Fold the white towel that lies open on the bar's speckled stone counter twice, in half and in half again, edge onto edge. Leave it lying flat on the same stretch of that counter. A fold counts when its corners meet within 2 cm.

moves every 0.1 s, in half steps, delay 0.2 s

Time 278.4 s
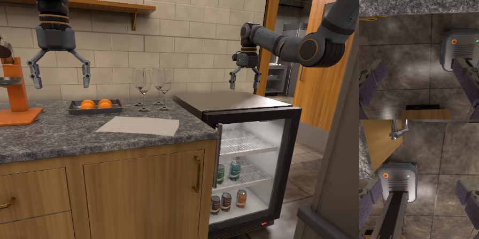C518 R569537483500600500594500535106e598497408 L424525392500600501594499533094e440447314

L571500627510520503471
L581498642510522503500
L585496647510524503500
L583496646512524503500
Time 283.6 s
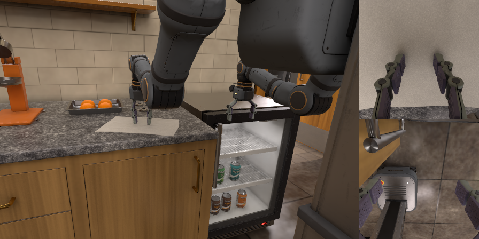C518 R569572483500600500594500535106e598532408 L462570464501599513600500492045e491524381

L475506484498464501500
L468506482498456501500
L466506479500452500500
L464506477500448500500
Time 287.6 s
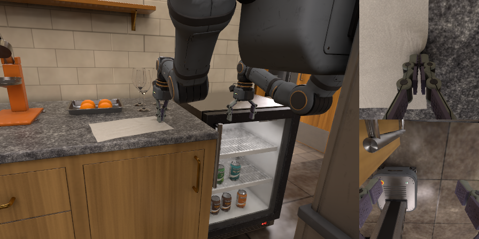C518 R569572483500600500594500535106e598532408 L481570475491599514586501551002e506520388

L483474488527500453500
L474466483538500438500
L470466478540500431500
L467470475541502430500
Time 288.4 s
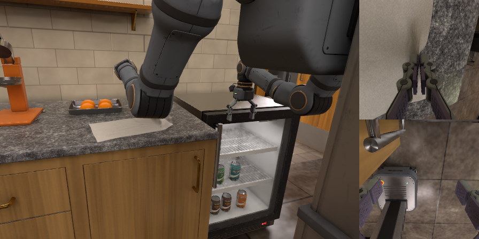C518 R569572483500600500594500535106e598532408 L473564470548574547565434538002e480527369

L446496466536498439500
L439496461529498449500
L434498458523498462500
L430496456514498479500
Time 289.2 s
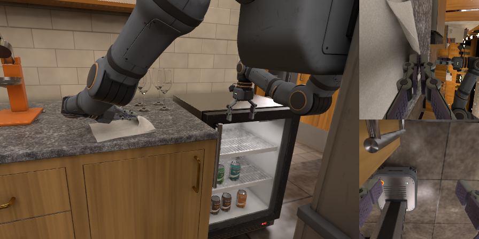C518 R569572483500600500594500535106e598532408 L452564458573529562525404515002e464518367

L477498480495500507500
hold
hold
hold
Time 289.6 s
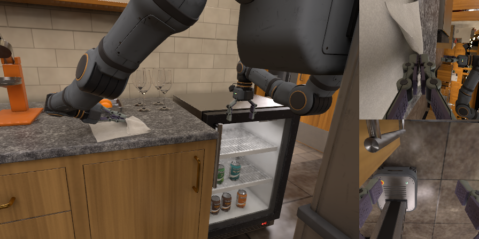C518 R569572483500600500594500535106e598532408 L443565452571535561530407518002e460514367

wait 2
L506496498
hold
L508496497
L506496498
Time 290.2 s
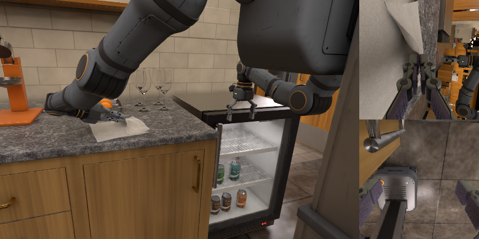C518 R569572483500600500594500535106e598532408 L443564452571535561531407519002e460514366

hold
hold
hold
L467502475492500516500
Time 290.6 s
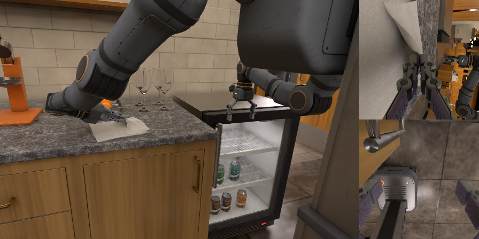C518 R569572483500600500594500535106e598532408 L444564452571535561531407519002e460514366

L435506452482500532500
L416508441477498538500
L422508446478498537500
R502498499 L434506455482498532500
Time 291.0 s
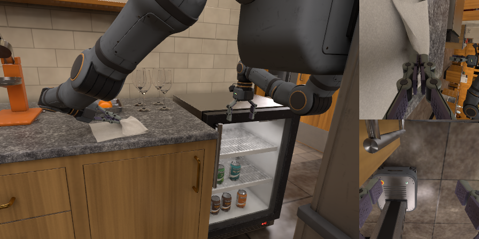C518 R569572483500600500594500535106e598532408 L437565448566547558541412524002e458514363

L445504462485500527500
L454502467488500520500
L463500473491500515500
L478498482
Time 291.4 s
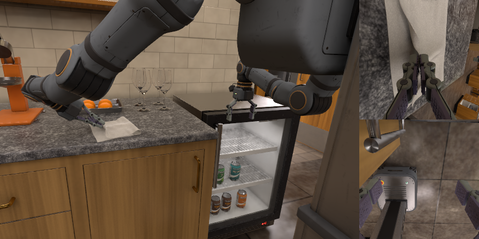C518 R569572483500600500594500535106e598532408 L425567440555564553556424533002e454512358

hold
hold
hold
hold
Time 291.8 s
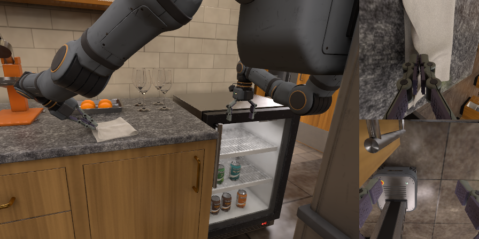C518 R569572483500600500594500535106e598532408 L421567437552568551559428536002e453511358

hold
L503496498500500500514
hold
hold
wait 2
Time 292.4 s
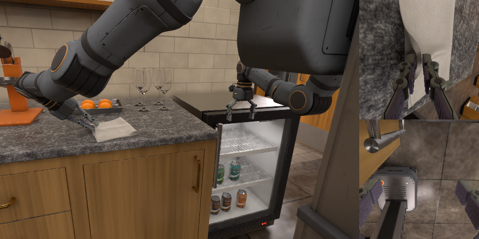C518 R569572483500600500594500535106e598532408 L421567437552568551559428536016e453511358

hold
L495492494495498509500
L483482488486498524500
L479468483477492526529
L489456489472482517500
L499450496467468503500
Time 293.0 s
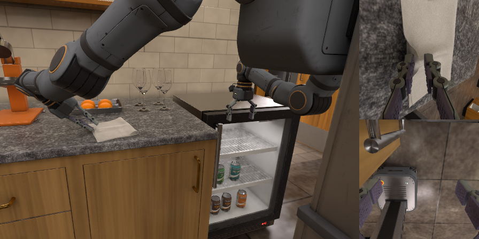C518 R569572483500600500594500535106e598532408 L419566437548573549563432538016e453511355

L508448504463456496500
L515452509459446494500
L524456514457440493500
L535466518456438496500
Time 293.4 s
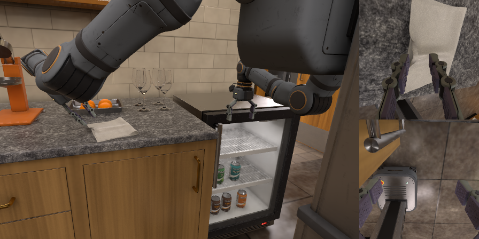C518 R569572483500600500594500535106e598532408 L418559436537584540558446560038e452512352

L541480524458436498500
L545494525460434501500
L547504527462432504500
L545508525465432507500
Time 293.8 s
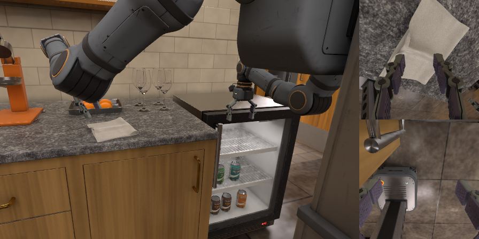C518 R569572483500600500594500535106e598532408 L422553439526592529529464589045e455513357

L544514524466430509500
L540518522470432511500
L535522518473434511500
L527524515477440513500
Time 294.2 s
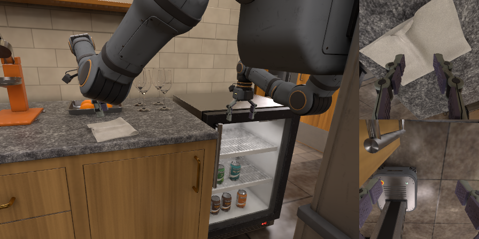C518 R569572483500600500594500535106e597532408 L430555444513598515490486598045e463517366

L517522509480446513500
L511518504486462511500
L506510501492478506500
hold
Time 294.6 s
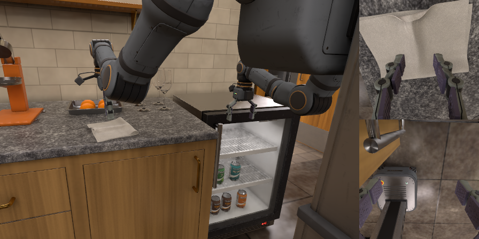C518 R569572483500600500594500535106e598532408 L435559447503600503454499589045e471518374

hold
hold
hold
hold
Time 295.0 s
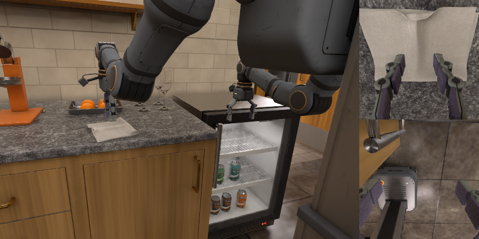C518 R569572483500600500594500535106e598532408 L435560447500600500446500584045e473518376

hold
L500498497
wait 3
L502532499
L501560502
L503564500
L502542499501502502500
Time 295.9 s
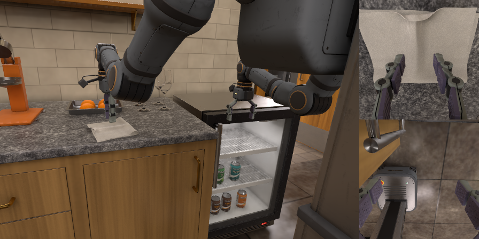C518 R569572483500600500594500535106e598532408 L435563447500600500446500584045e473518376

L502518499501508502500
L503506498501518502500
L503502498500528500500
L502504499500538500500
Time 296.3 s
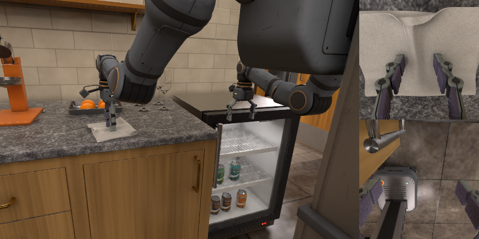C518 R569572483500600500594500535106e598532408 L435570448500600500448500585045e474519376

L500502497500546500500
L500502497500550500500
L502502496500554500500
L502502496500554500500
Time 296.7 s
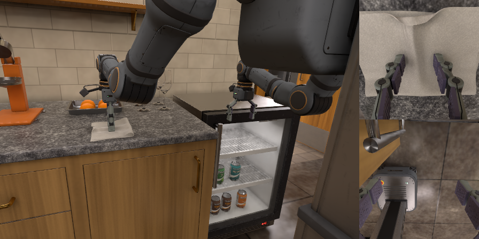C518 R569572483500600500594500535106e598532408 L435571448499600500469500595045e474519376

L502502496500554500500
L500502497500554500500
L500502497500556500500
L500502497500556500500
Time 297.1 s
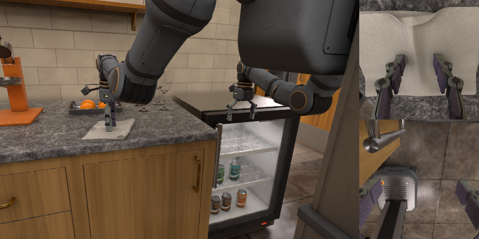C518 R569572483500600500594500535106e598532408 L435570447500600500501500600045e474519376

L502502499500556500500
L503502498500554500500
L503502498500550500500
L502502496500544500500
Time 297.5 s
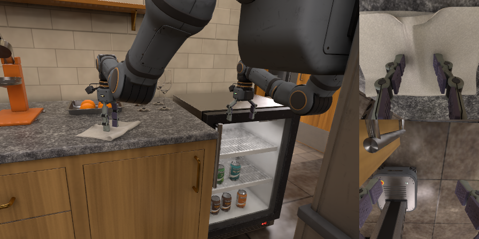C518 R569572483500600500594500535106e598532408 L435570448500600500533500594045e474519376

L500502497500536500500
L500502497500530500500
L500498497
L500492497500510500500
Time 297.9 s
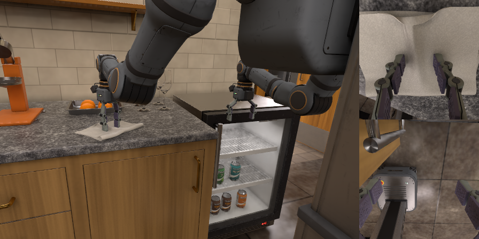C518 R569572483500600500594500535106e598532408 L435571448500600500556500583045e474519376

L502478496
L504458502500502500490
L519436528501500504486
L533424558502498509500
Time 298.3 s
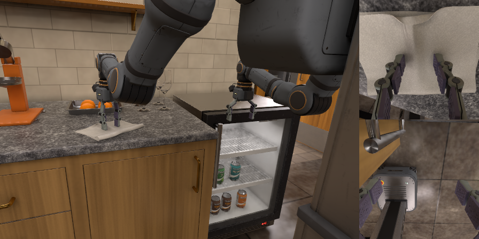C518 R569572483500600500594500535106e598532408 L435569447500600500561500579045e474520375

L549438586504498515500
L553464593504498518500
L549498581504500518500
L537518560504500518500
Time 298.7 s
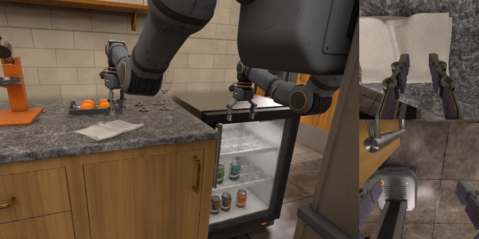C518 R569572483500600500594500535106e598532408 L440558458494600502561502580031e477516383

L522520531
hold
hold
hold
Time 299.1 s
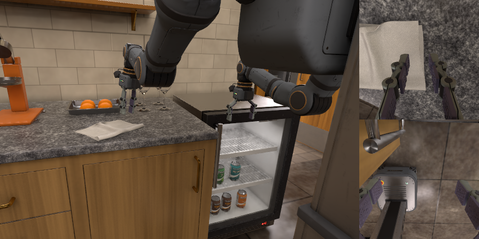C518 R569572483500600500594500535106e598532408 L446560468485599503560507580031e485512391

hold
L490532497
L485560497500498500500
L486564495
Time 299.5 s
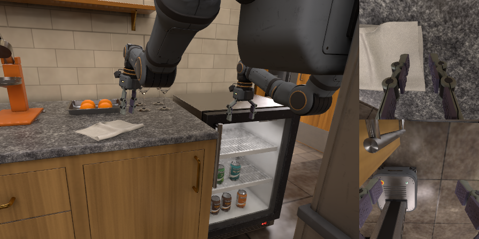C518 R569572483500600500594500535106e598532408 L446561468485599503560506580031e485512391

L492542496503498500469
L499520496
hold
hold
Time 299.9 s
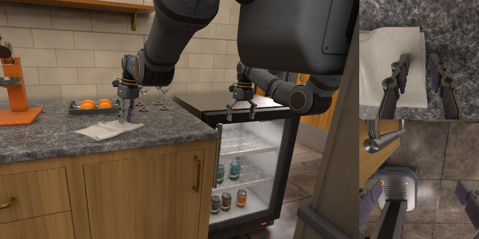C518 R569572483500600500594500535106e598532408 L444570468485599503559506580031e484511391

hold
hold
hold
hold
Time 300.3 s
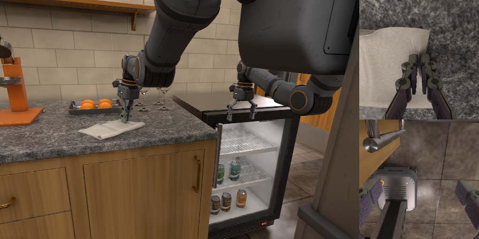C518 R569572483500600500594500535106e598532408 L444570468485599504559506580004e484512390

L500500497500500497500
L495486491517500486500
L489470483536500472500
L483462472553500461500
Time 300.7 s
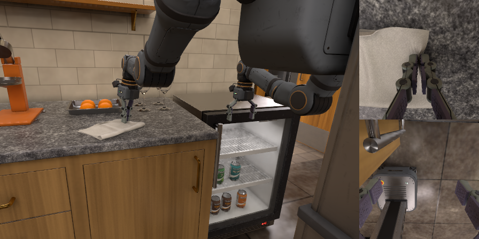C518 R569572483500600500594500535106e598532408 L444570468487599506559503581003e484513389

L480460468561502455500
L478464462566502451500
L476470460567502450500
L474476457567502450500
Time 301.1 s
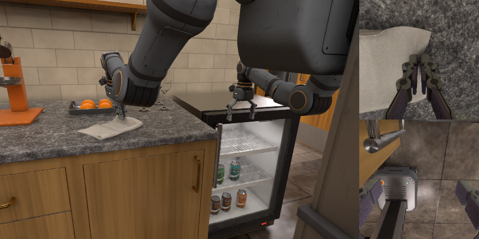C518 R569572483500600500594500535106e598532408 L441565464507594534556468576003e476521376

L471482454566502451500
L466486447561500455500
L460492442553498461500
L456498438537498473500
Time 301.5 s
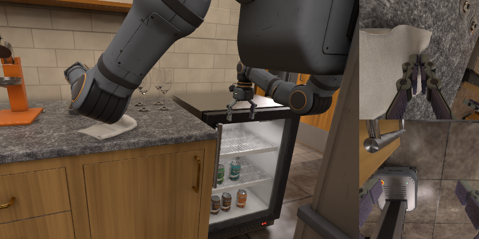C518 R569572483500600500594500535106e598532408 L437562457533568566541427555003e463523353

L458502439523498484500
L471502457
hold
hold
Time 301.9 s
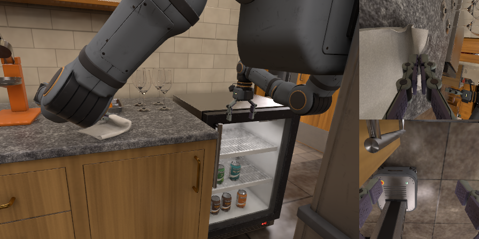C518 R569572483500600500594500535106e598532408 L428562446541546579528411537003e457520340

hold
hold
hold
hold
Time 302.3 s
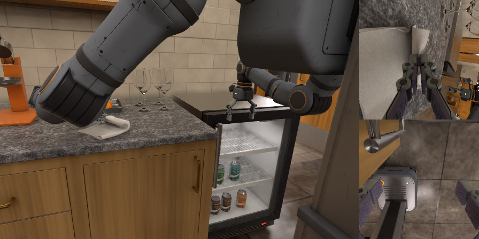C518 R569572483500600500594500535106e598532408 L428562445541546579527411537003e457520340

L504496499
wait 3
L489504473494494505500
L478512449485488510500
L472518435480484513500
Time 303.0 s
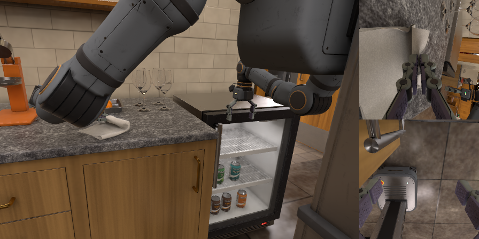C518 R569572483500600500594500535106e598532408 L428562445541546579528411537003e457520340

L477516442480484513500
L480512455483488511500
L484508467486494508500
L487504477489498506500
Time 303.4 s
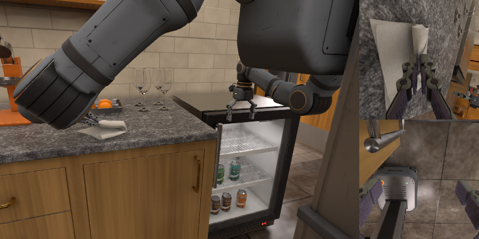C518 R569572483500600500594500535106e598532408 L424565436531556577530418548003e455517329

L491502482
L496500488495500504500
hold
hold
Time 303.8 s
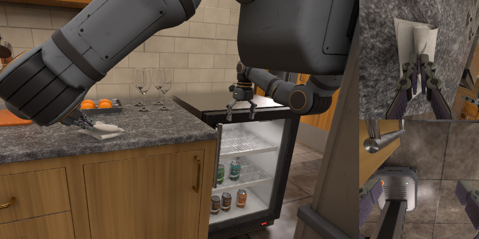C518 R569572483500600500594500535106e598532409 L421566432526563573532423555003e453514325

hold
L502498499500500500513
hold
hold
hold
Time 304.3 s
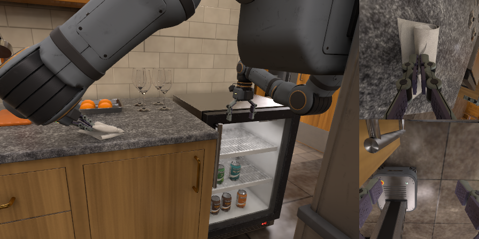C518 R569572483500600500594500535106e598532408 L420567431526564573533424556003e453514325

hold
hold
L502494496498500501500
L495486487486498508500
L489472476472494517516
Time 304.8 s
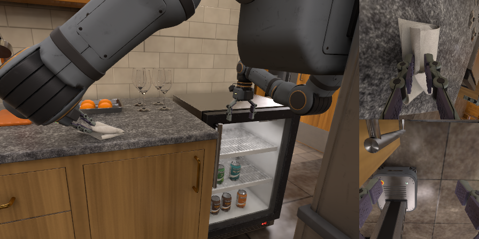C518 R569572483500600500594500535106e598532408 L420567431526564573532424556016e453514325

L497444480461486512500
L514422489459476499500
L534422501460468491500
L543440507461466490500
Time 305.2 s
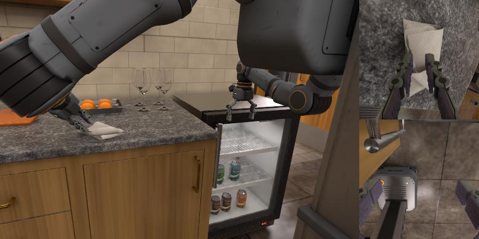C518 R569572483500600500594500535106e598532408 L419563428519574564535434566024e450509322

L535464506474476493500
hold
L506494498497496500500
hold
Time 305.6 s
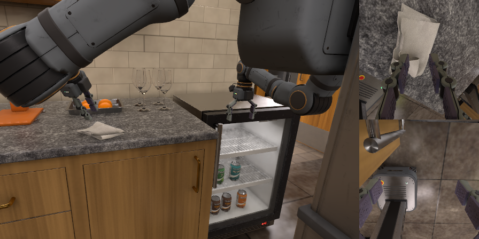C518 R569572483500600500594500535106e598532408 L425552429513586549518450585032e448508326

L503498498500500500500
hold
hold
L507498505495512507481
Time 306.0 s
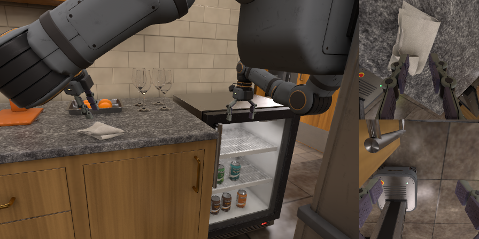C518 R569572483500600500594500535106e597532408 L425551429512587548516451586032e448508326

L509500511490524513500
L512502521483538521500
L514504527479546524500
L516506533474554525500
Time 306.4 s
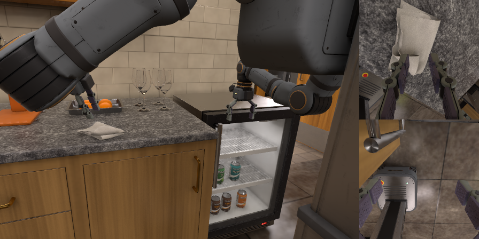C518 R569572483500600500594500535106e598532408 L425551430512589545523454586031e449511330

L519506534471558525500
L517508532472560522500
L517510532470560521500
L515514529470562516500
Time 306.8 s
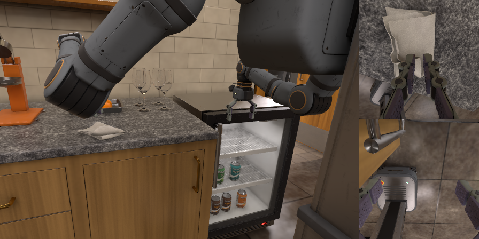C518 R569572483500600500594500535106e597532408 L427553435511595528554471579013e457518348

L514516527469562512500
L511520524465560507500
L510520520461558502500
L507520515457552500500
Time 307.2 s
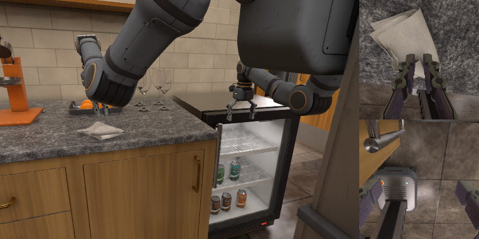C518 R569572483500600500594500535106e598532408 L429556441508599507582490557013e465518368

L506516511459542499500
L505508503471528502500
hold
L502498496497504502500
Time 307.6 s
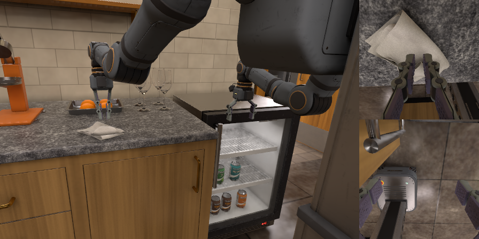C518 R569572483500600500594500535106e598532408 L431560445506597478596500527013e471504389

hold
hold
hold
L506514495503500500500
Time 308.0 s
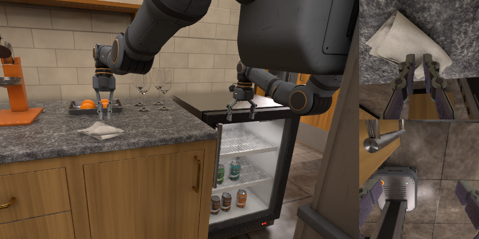C518 R569572483500600500594500535106e598532408 L431560445504596474597502523013e471503390

L513528490
L515536483504500502500
L513530477504500502500
L513518467504500502500
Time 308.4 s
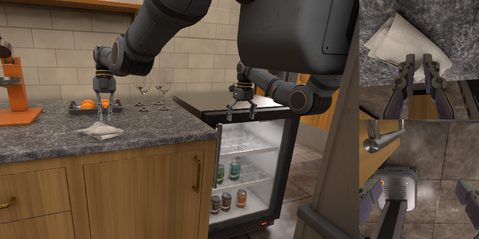C518 R569572483500600500594500535106e598532408 L431563445504597475597502523013e471505389

L511508459
L512500450503500500500
L512494445504500502500
L514492440508500504500
